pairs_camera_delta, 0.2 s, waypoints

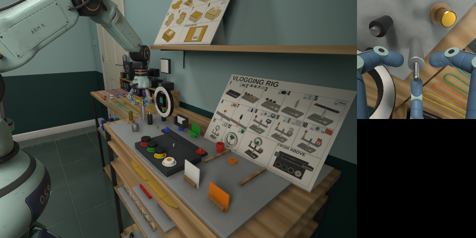R -183 -72 980, -1 94 35, -68 -26 68, 39, tips 0 -28 133, 24 13 132, -23 14 133. Base. Camera 1195, 1 -94 -35

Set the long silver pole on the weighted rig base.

position x=+0 y=+16 z=+6 rotation rx=+0.1 ry=+0.0 rz=+0.0 grip=-6 thumb thumb_x=+0 thumb_y=+5 thumb_z=+0 index index_x=-4 index_y=-2 index_z=+1 middle middle_x=+4 middle_y=-3 middle_z=+0 | base forward=+0 left=+0 turn_left=+0.0
